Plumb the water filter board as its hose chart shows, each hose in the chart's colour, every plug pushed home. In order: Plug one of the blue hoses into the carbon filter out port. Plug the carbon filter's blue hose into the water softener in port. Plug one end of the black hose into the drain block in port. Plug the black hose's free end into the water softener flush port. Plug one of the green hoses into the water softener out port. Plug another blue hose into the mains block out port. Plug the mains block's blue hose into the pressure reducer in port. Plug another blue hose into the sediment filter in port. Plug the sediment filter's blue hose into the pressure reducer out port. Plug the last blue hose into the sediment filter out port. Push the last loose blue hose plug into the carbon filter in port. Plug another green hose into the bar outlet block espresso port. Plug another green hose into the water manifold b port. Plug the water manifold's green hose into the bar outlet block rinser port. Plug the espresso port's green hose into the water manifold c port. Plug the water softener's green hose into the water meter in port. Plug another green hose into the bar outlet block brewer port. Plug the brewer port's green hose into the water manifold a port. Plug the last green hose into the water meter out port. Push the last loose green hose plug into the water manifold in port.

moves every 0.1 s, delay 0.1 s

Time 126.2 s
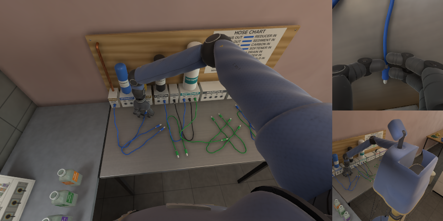C551 R458719413501600505403500524003t500484658i515506660m485512660e545574380 E491551

R500484499
hold
hold
hold
R499499499
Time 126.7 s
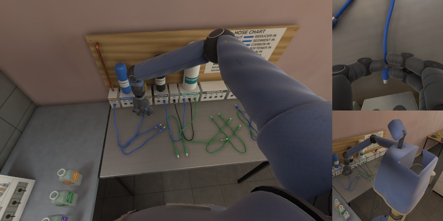C551 R458713413501600505403500524003t500484659i515506660m485512660e546571381 E491551

hold
R500498498
hold
hold
hold
R499489499t500507496i500494496m500493497e498493501
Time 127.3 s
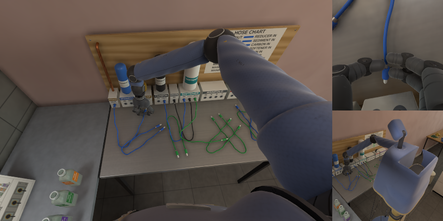C551 R459713413501600505403500524003t500484659i515506660m485512660e546571381 E491551

R499476499t500510495i500492496m500492496e502485502
R500461499t500511494i500491495m500491496e506477503
R500455497500498499500t500510495i500492495e505473503
R499459494500494499500t500511494i500491495m500490496e504475502
R499471488500489499500t500513493i500490494m500489495e503479501
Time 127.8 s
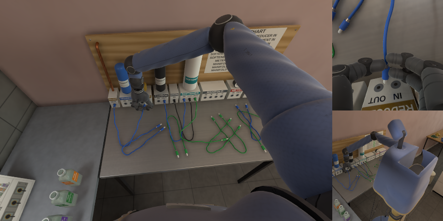C551 R458696413501600506402500521002t500485659i515506660m485512660e549560382 E491551

R498487483500484500500t500515491i500488492m500487493
R497500482501481500500t500512493i500490494m500490495
R497509492501483499500t500509495i500492495m500491496
R497513505500488500500
R497515513499494500500
